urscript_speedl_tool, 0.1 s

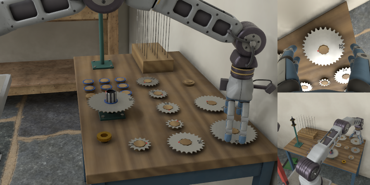R 280 484 833, 0 100 0, -22 0 -98, 126, tips 18 -79 144, 18 79 144, -18 79 144, -18 -79 144. Base. Camera 519, 1 42 91, 100 -1 0

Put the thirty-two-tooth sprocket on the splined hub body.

speedl(in_tool([0.000, 0.000, 0.030, 0.00, 0.00, 0.00]), a=5)
rq_move(0)
set_thumb([0.000, 0.000, 0.000])
set_index([0.000, 0.000, 0.000])
set_middle([0.000, 0.000, 0.000])
set_ring([0.000, 0.000, 0.000])
set_base([0.000, 0.000, 0.00])
